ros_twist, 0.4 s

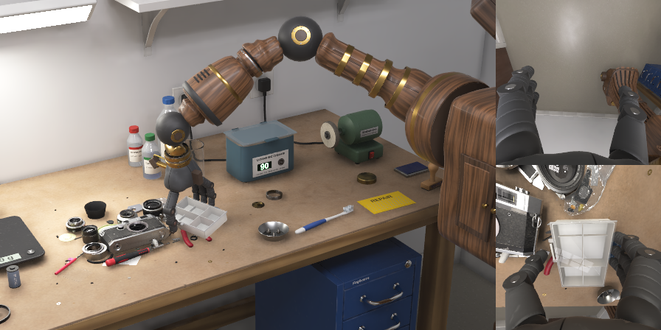R 541 -566 844, -17 -9 -98, -90 -40 19, 101, tips 0 -60 145, 23 59 147, 0 59 147, -23 59 146. L 426 601 1079, 0 0 -100, 0 -100 0, 126, tips 0 76 145, 23 -74 147, 0 -74 147, -23 -74 147. Camera 1300 993 1760, -46 -78 -42, -86 51 -1

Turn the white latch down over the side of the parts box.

right_twist: {linear: {x: -0.003, y: 0.002, z: 0.010}, angular: {x: 0.01, y: -0.01, z: 0.00}}
right_gripper: {position: 0.101}
right_thumb: {thumb_x: 0.000, thumb_y: 0.000, thumb_z: 0.000}
right_index: {index_x: 0.000, index_y: 0.000, index_z: 0.000}
right_middle: {middle_x: 0.000, middle_y: 0.000, middle_z: 0.000}
right_ring: {ring_x: 0.000, ring_y: 0.000, ring_z: 0.000}
left_twist: {linear: {x: -0.003, y: 0.000, z: 0.001}, angular: {x: 0.00, y: 0.00, z: 0.00}}
left_gripper: {position: 0.126}
left_thumb: {thumb_x: 0.000, thumb_y: 0.000, thumb_z: 0.000}
left_index: {index_x: 0.000, index_y: 0.000, index_z: 0.000}
left_middle: {middle_x: 0.000, middle_y: 0.000, middle_z: 0.000}
left_ring: {ring_x: 0.000, ring_y: 0.000, ring_z: 0.000}
